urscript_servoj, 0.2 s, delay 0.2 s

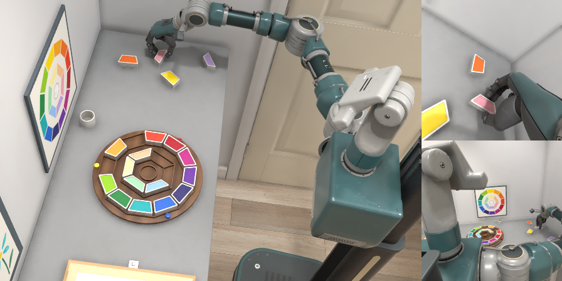R joints 85 71 -83 75 79 -56 16, 620 -475 29, 0 1 -100, 99 -14 0, 29, tips 15 24 124, 24 68 125, 6 68 125, -10 40 66, -22 39 59. Torso joints 573. Base. Camera 359 693 1181, 2 -60 -80, -98 -19 11
servoj([1.4896, 1.2311, -1.4464, 1.3133, 1.3797, -0.9817, 0.2716])
rq_move(179)
set_thumb([0.015, 0.024, 0.124])
set_index([0.024, 0.068, 0.125])
set_middle([0.006, 0.068, 0.125])
set_ring([-0.010, 0.040, 0.066])
set_little([-0.022, 0.039, 0.059])
set_torso([0.573])
set_base([0.000, 0.000, 0.0000])

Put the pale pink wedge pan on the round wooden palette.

servoj([1.4721, 1.2323, -1.4494, 1.3156, 1.3764, -0.9611, 0.2768])
rq_move(235)
set_thumb([0.016, 0.031, 0.123])
set_index([0.024, 0.061, 0.125])
set_middle([0.006, 0.061, 0.125])
set_ring([-0.010, 0.041, 0.066])
set_base([0.000, 0.000, -0.0001])
